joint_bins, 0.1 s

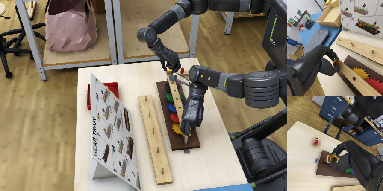R joints 87 25 -99 58 119 -103 -131, 480 -185 113, 0 -1 -100, -96 26 0, 21, tips 14 29 124, 24 64 125, 6 66 125, -10 43 56, -22 42 51. L joints 103 25 -122 102 71 -90 143, 481 185 112, 0 -1 -100, -43 -90 1, 21, tips 16 -29 124, 23 -64 124, 6 -65 125, -10 -42 56, -22 -42 51. Torso joints 305. Base. Camera 739 968 1084, -8 -71 -70, -99 13 -2

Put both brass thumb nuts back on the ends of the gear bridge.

128 128 128 128 128 128 128 17 128 128 128 128 128 128 128 128 128 128 128 128 128 128 128 128 128 128 128 128 128 128 15 128 128 128 128 128 128 128 128 128 128 128 128 128 128 128 128 128 128 128
